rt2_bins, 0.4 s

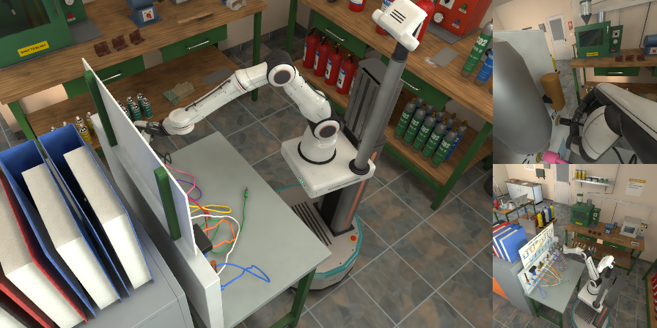R 828 -220 187, 66 15 -74, 22 -98 0, 0, tips 25 54 154, 27 76 156, 9 64 90, -14 61 80, -31 59 73. Base. Camera 831 952 1409, -26 -58 -77, -92 39 1

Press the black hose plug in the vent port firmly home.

0 128 128 128 128 128 128 231 127 116 130 126 141 130 128 127 134 128 126 134 128 127 133 128 128 128
